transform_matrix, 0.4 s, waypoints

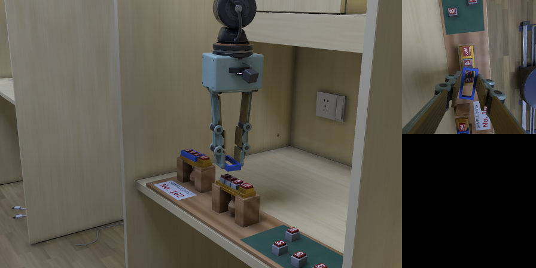R 737 -359 905, 0 1 -100, -97 23 0, 34. Camera 81 -1208 1258, 54 80 -27, 83 -56 0
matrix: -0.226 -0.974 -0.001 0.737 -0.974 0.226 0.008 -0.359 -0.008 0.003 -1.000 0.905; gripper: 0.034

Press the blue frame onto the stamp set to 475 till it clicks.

matrix: 0.006 -1.000 -0.001 0.737 -1.000 -0.006 0.000 -0.379 0.000 0.001 -1.000 0.892; gripper: 0.020
